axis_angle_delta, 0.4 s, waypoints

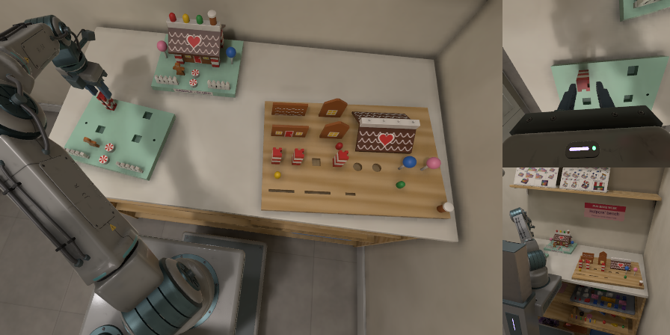R 576 384 107, 0 0 -100, -13 -99 0, 38. Base. Camera 144 -149 797, 34 5 -94, 13 -99 0

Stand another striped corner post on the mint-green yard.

position: -0.9 -8.2 3.0; rotation: -0.72 0.61 -0.33 0.1
base: 0.0 0.0 0.0
